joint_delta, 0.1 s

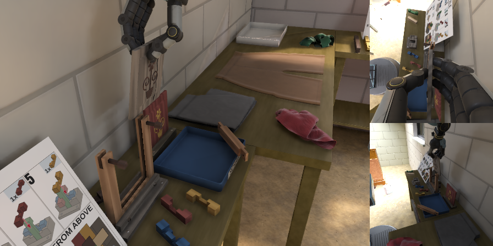R joints 63 26 63 103 8 57 -1, 685 -18 392, 16 48 -86, 98 -14 10, 4, tips 0 -17 175, 30 9 178, 0 11 178, -30 12 178. Torso joints 497. Camera 437 590 603, 23 -82 -52, -97 -25 -1

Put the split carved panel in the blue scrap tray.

R586489527534512483434496t500522490i500486494m500489495r500488495
